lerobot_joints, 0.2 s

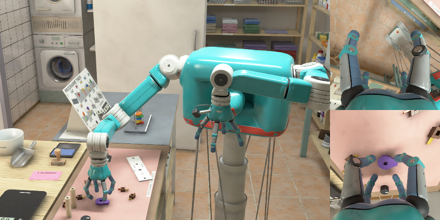R joints 25 42 -18 86 -133 98 148, 458 -407 52, 1 0 -100, 64 77 0, 57, tips 0 -35 124, 35 0 123, 0 35 123, -35 0 123. L joints 93 29 -66 91 -83 97 -8, 419 24 329, 0 0 -100, 0 -100 0, 126, tips 0 73 123, 73 0 123, 0 -73 123, -73 0 123. Torso joints 585. Base. Camera 1638 296 902, -87 -33 -35, -35 94 0
{"right_j1.pos": 24.9, "right_j2.pos": 42.3, "right_j3.pos": -17.8, "right_j4.pos": 86.3, "right_j5.pos": -133.1, "right_j6.pos": 97.7, "right_j7.pos": 147.7, "right_grip.pos": 45, "right_thumb_x.pos": 0.0, "right_thumb_y.pos": -35.1, "right_thumb_z.pos": 123.6, "right_index_x.pos": 35.3, "right_index_y.pos": 0.0, "right_index_z.pos": 123.3, "right_middle_x.pos": 0.0, "right_middle_y.pos": 35.4, "right_middle_z.pos": 123.4, "right_ring_x.pos": -34.7, "right_ring_y.pos": 0.0, "right_ring_z.pos": 123.0, "left_j1.pos": 93.5, "left_j2.pos": 28.8, "left_j3.pos": -66.0, "left_j4.pos": 91.4, "left_j5.pos": -83.2, "left_j6.pos": 97.5, "left_j7.pos": -7.8, "left_grip.pos": 100, "left_thumb_x.pos": 0.0, "left_thumb_y.pos": 72.7, "left_thumb_z.pos": 123.1, "left_index_x.pos": 72.8, "left_index_y.pos": 0.0, "left_index_z.pos": 123.1, "left_middle_x.pos": 0.0, "left_middle_y.pos": -72.8, "left_middle_z.pos": 123.1, "left_ring_x.pos": -72.8, "left_ring_y.pos": 0.0, "left_ring_z.pos": 123.1, "t1.pos": 584.8, "forward.pos": 0.0, "left.pos": 0.0, "turn_left.pos": 0.0}

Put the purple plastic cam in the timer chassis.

{"right_j1.pos": 24.1, "right_j2.pos": 41.0, "right_j3.pos": -19.1, "right_j4.pos": 83.7, "right_j5.pos": -134.6, "right_j6.pos": 94.3, "right_j7.pos": 146.9, "right_grip.pos": 45, "right_thumb_x.pos": 0.0, "right_thumb_y.pos": -35.1, "right_thumb_z.pos": 123.6, "right_index_x.pos": 35.5, "right_index_y.pos": 0.0, "right_index_z.pos": 123.3, "right_middle_x.pos": 0.0, "right_middle_y.pos": 35.5, "right_middle_z.pos": 123.4, "right_ring_x.pos": -35.5, "right_ring_y.pos": 0.0, "right_ring_z.pos": 123.8, "left_j1.pos": 93.5, "left_j2.pos": 28.8, "left_j3.pos": -66.0, "left_j4.pos": 91.4, "left_j5.pos": -83.2, "left_j6.pos": 97.5, "left_j7.pos": -7.8, "left_grip.pos": 100, "left_thumb_x.pos": 0.0, "left_thumb_y.pos": 72.7, "left_thumb_z.pos": 123.1, "left_index_x.pos": 72.8, "left_index_y.pos": 0.0, "left_index_z.pos": 123.1, "left_middle_x.pos": 0.0, "left_middle_y.pos": -72.8, "left_middle_z.pos": 123.1, "left_ring_x.pos": -72.8, "left_ring_y.pos": 0.0, "left_ring_z.pos": 123.1, "t1.pos": 584.8, "forward.pos": -0.1, "left.pos": -0.1, "turn_left.pos": 0.0}
